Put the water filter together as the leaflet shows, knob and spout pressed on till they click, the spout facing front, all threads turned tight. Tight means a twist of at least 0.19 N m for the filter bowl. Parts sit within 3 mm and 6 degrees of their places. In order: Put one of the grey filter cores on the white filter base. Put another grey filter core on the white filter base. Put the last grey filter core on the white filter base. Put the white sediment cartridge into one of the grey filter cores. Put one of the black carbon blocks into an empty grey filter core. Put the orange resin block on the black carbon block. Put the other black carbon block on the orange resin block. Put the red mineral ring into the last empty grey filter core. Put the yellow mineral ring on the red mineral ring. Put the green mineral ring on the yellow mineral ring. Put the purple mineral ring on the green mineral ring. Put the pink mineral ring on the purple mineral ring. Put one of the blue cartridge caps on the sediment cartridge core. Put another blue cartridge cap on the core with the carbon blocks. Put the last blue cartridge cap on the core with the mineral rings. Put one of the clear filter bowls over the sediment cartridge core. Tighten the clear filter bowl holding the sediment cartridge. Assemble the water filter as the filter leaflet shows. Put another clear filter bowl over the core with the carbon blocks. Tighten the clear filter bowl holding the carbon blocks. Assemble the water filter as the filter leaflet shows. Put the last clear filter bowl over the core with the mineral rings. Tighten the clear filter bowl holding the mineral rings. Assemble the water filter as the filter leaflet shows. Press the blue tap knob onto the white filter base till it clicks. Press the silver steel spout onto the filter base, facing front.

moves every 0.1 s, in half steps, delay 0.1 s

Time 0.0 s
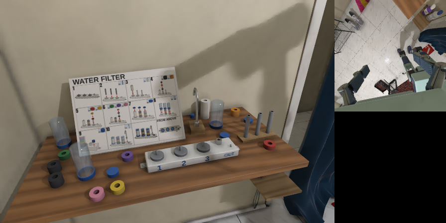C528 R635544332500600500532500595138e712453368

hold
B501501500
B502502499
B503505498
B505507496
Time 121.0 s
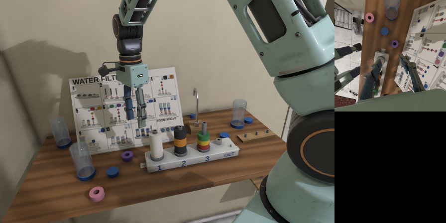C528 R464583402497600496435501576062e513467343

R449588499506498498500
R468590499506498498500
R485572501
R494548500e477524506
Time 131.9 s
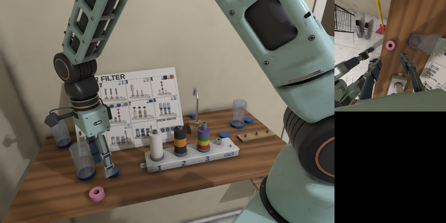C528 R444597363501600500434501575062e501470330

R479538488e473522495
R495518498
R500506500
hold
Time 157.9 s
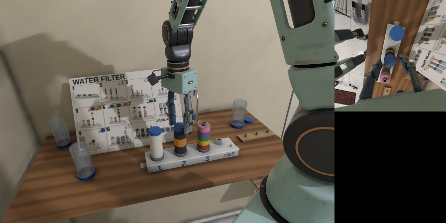C528 R503586398500600500434500575060e530458338

hold
R506482504
R517464513
R544458533500502500500
R569462552500504500500
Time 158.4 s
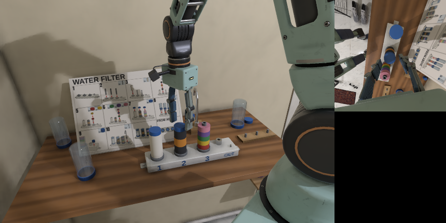C528 R505581400500600500434500575060e533457337

R582470562500506500500
R584474563500510500500
R584478562500510500500
R582480562499510498500
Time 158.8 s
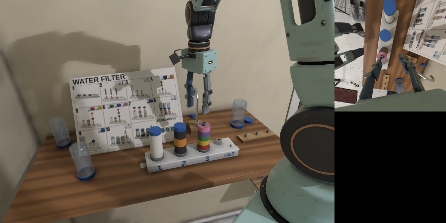C528 R523575414499600500439500579060e537458342

R585484565499512498500
R585488565502512499500
R587492565502512499500e500520549
R586496563502512499500
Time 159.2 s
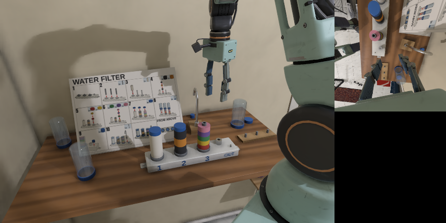C528 R542571428500600500446500584060e538461352

R584504563500514500500
R585510565500514500500
R582520564502512499500
R579530561501512497500
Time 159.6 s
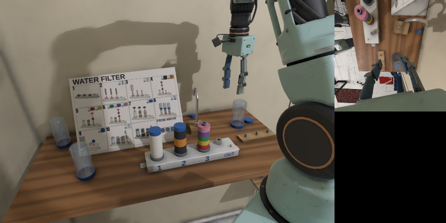C528 R560572442499600499454500589060e542469366

R575544556501512497500
R569558552502510499500
R559574545504510499500e522556560
R547586536504510499500e515558554
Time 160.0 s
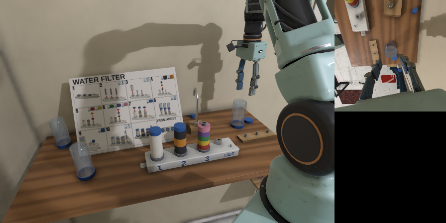C528 R576583454500600499462501592060e547481381

R530594525502508499500e512554547
R519592517502508499500e512548538
R507572508e504534524
R501546502
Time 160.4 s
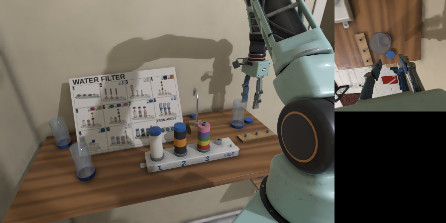C528 R583603459500600499468501595060e550492389

R500522500
hold
hold
hold
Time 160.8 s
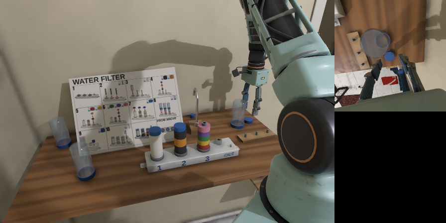C528 R583607459500600500468500595060e550493390

hold
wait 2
R499518498
R501534496
R501542496
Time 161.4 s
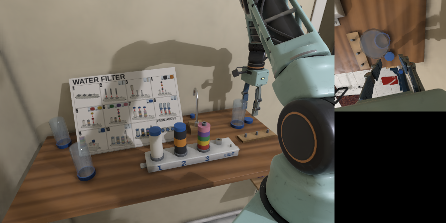C528 R583608459500600500468500595060e550493390

R501540497
R500534500
R501524502
R501512502
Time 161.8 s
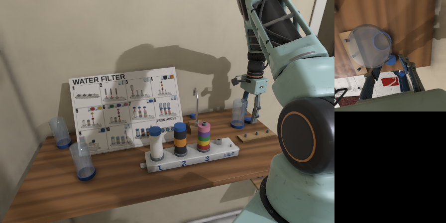C528 R583617458500600500468500595060e551497393

hold
hold
R499498498500500500472
hold
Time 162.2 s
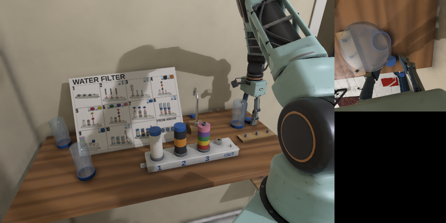C528 R583618458500600500468500595059e551498393

R500500500
hold
hold
hold
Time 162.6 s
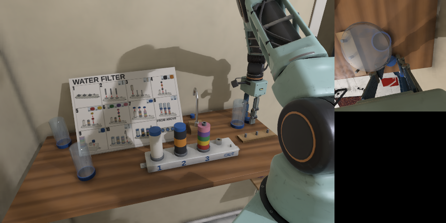C528 R583618458500600500468500595039e551498393

hold
R500500500500500500490
hold
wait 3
R500478500
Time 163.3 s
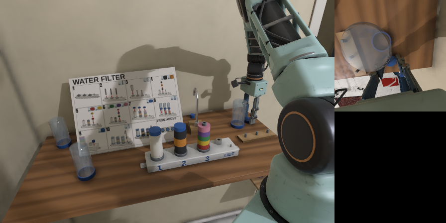C528 R583618458500600500468500595039e551498393

R500452500
R499424498e492462477
R501406496500496500500e491454469
R502396493500494500500e496450465
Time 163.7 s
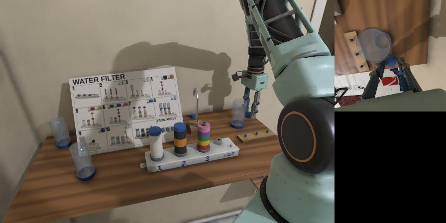C528 R583609458500600500468500595039e550493390

R504396486498492501500e500452464
R504396482498490501500e500452460
R504398475498488501500e502454457
R507402466498488501500
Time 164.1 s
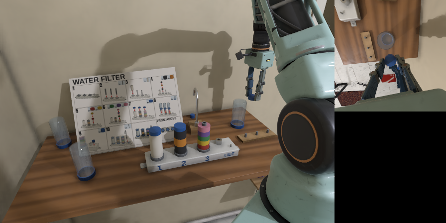C528 R583583455500600501461499592039e550479379

R505406456498488501500
R502416440500486500500
R498434422498486501500
R491462410498486501500
